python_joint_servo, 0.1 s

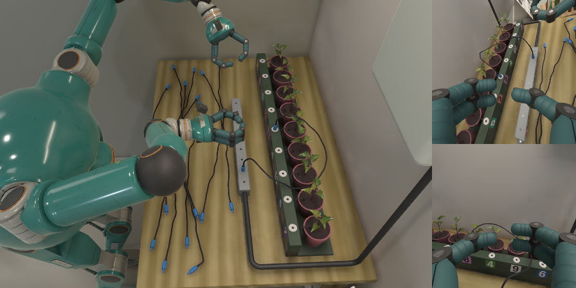R joints 140 35 -109 123 20 -96 -151, 560 39 264, 99 13 -6, 14 -98 14, 18, tips 0 -18 129, 12 17 130, -12 17 130. L joints 119 103 -86 102 139 -49 18, 559 276 279, 45 -66 -60, -89 -24 -39, 18, tips 0 18 129, 12 -17 131, -12 -17 131. Torso joints 400. Base. Camera 462 -614 1009, 2 62 -78, 100 -4 -1
right.servo_j([2.440, 0.608, -1.900, 2.145, 0.352, -1.676, -2.631])
right.gripper.move(0.018)
right.move_thumb(0.000, -0.018, 0.129)
right.move_index(0.012, 0.017, 0.130)
right.move_middle(-0.012, 0.017, 0.130)
left.servo_j([2.078, 1.796, -1.501, 1.783, 2.434, -0.855, 0.312])
left.gripper.move(0.018)
left.move_thumb(0.000, 0.018, 0.129)
left.move_index(0.012, -0.017, 0.131)
left.move_middle(-0.012, -0.017, 0.131)
torso.move(0.400)
base.move(0.000, 0.000, 0.000)

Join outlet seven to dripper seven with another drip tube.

right.servo_j([2.438, 0.607, -1.901, 2.144, 0.350, -1.678, -2.630])
right.move_middle(-0.012, 0.018, 0.131)
left.servo_j([2.090, 1.859, -1.467, 1.747, 2.417, -1.130, 0.223])
left.move_thumb(0.000, 0.019, 0.129)
left.move_middle(-0.012, -0.017, 0.130)
